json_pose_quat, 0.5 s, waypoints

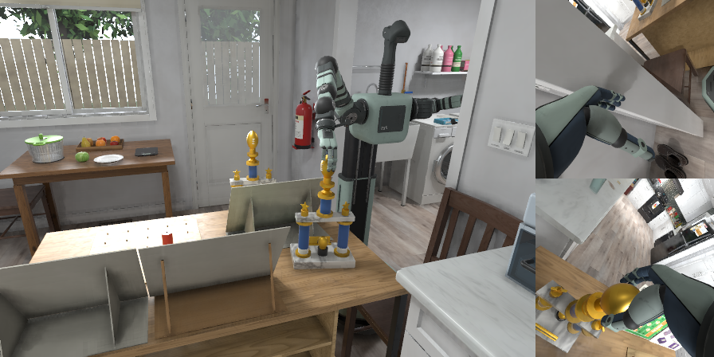R 523 -531 1154, -1 -1 -100, 95 -30 -1, 58, tips 12 4 104, 20 74 106, 5 75 106, -8 33 55. L 217 401 1048, 1 1 -100, -77 64 0, 81, tips 13 10 103, 18 -89 104, 3 -90 105, -11 -90 102. Base. Camera 1507 -1069 1507, -89 29 -34, 31 95 1
{"right": {"position": [0.523, -0.531, 1.154], "rotation": [0.001, -0.807, -0.591, 0.007], "gripper": 0.058, "thumb": [0.012, 0.004, 0.104], "index": [0.020, 0.074, 0.106], "middle": [0.005, 0.075, 0.106], "ring": [-0.008, 0.033, 0.055]}, "left": {"position": [0.217, 0.401, 1.048], "rotation": [0.004, -0.426, 0.905, 0.003], "gripper": 0.081, "thumb": [0.013, 0.010, 0.103], "index": [0.018, -0.089, 0.104], "middle": [0.003, -0.090, 0.105], "ring": [-0.011, -0.090, 0.102]}, "base": [0.000, 0.000, 0.000]}

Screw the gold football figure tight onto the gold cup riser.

{"right": {"position": [0.524, -0.533, 1.154], "rotation": [0.001, -0.422, -0.907, 0.003], "gripper": 0.049, "thumb": [0.012, 0.009, 0.104], "index": [0.020, 0.071, 0.106], "middle": [0.005, 0.070, 0.106], "ring": [-0.008, 0.034, 0.056]}, "left": {"position": [0.218, 0.400, 1.048]}}
